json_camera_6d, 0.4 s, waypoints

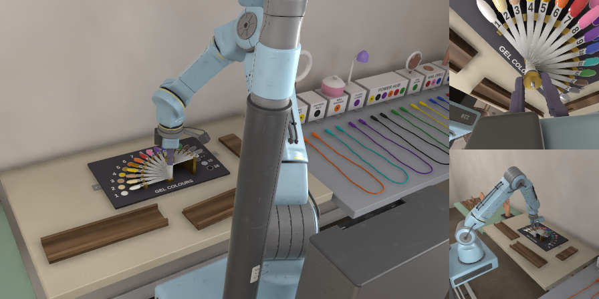R -150 28 1353, -8 82 56, -10 -57 82, 25. Base. Camera 1679, 8 -83 -56
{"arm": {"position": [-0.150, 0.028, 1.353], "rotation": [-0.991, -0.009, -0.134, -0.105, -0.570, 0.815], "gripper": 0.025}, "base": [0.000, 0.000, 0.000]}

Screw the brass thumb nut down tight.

{"arm": {"position": [-0.161, 0.025, 1.356], "rotation": [-0.703, -0.451, 0.549, 0.705, -0.346, 0.619], "gripper": 0.000}, "base": [0.000, 0.000, 0.000]}
